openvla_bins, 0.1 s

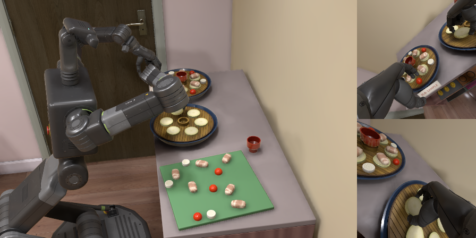R -6 -47 1783, 5 81 58, 94 -23 25, 35, tips 15 11 125, 15 77 125, 6 44 71, -9 40 63, -22 39 56. L -141 -220 1951, 5 82 58, -100 7 -2, 62, tips 15 -8 124, 24 -85 126, 6 -86 126, -10 -40 66, -22 -39 60. Base. Camera 1063, -5 -81 -58

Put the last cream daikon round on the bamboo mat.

129 130 130 126 127 128 54 128 128 128 128 128 128 128 128 128 128 128 128 128 128 128 128 128 128 128 128 128 166 128 128 128 128 128 128 128 128 128 128 128 128 128 128 128 128 128 128
